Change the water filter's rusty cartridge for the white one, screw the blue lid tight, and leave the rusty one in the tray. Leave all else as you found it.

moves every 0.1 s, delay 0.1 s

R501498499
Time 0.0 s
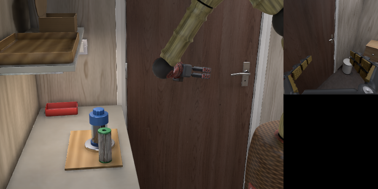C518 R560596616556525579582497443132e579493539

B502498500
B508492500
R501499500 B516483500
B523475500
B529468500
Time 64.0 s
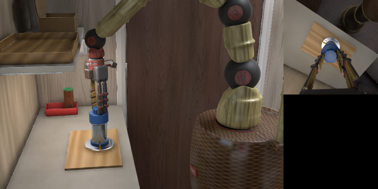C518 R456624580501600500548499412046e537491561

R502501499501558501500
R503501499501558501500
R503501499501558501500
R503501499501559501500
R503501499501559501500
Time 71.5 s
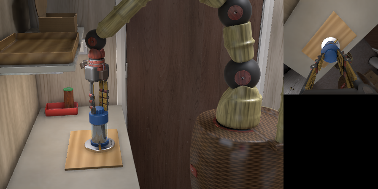C518 R456625580500600500562500579046e537491561

R502498499500537501500
R502498499500552501500
R502498499500557501500
R502498500500557501500
R502499500500557501500
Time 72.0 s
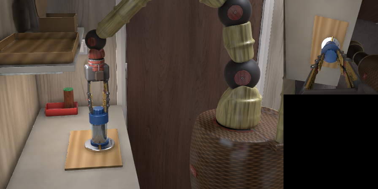C518 R456625580500600500597500525046e538491561

R502499499500557501500
R502499499500558501500
R502499499500558501500
R502499499500557501500
R502499499501557502500
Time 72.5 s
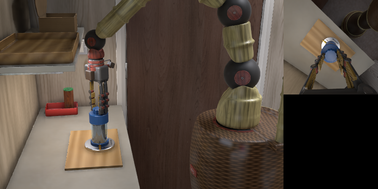C518 R456625580501600500571499429046e537491561

R503499499501558501500
R502499499501558501500
R502499499501557501500
R503499499501557501500
R502499499501557500500
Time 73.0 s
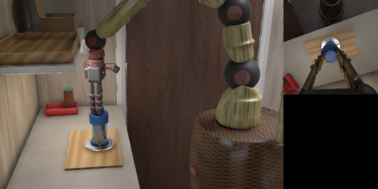C518 R456625580500600499475499403046e537491561

R502499498500558500500
R502499498500558500500
R502499498500557500500
R502499498500557500500
R502499498500557500500
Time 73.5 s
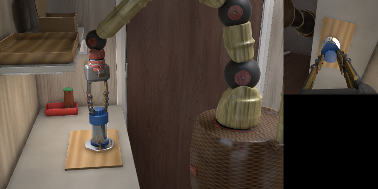C518 R456625580500600500404500473046e537491561

R502499498500557501500
R502499498500558501500
R501499498500558501500
R501499498500557501500
R501499499500557501500
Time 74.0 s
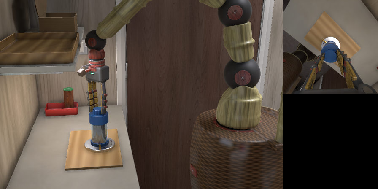C518 R456625580501600500436500577046e537491561

R501499499500543501500
R501498499500521501500
hold
hold
R501498499501500501515
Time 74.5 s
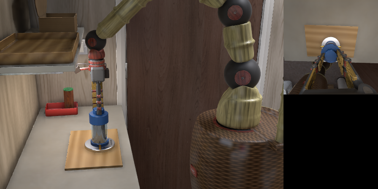C518 R456625580501600500480500598046e537491561

hold
hold
hold
hold
hold
hold
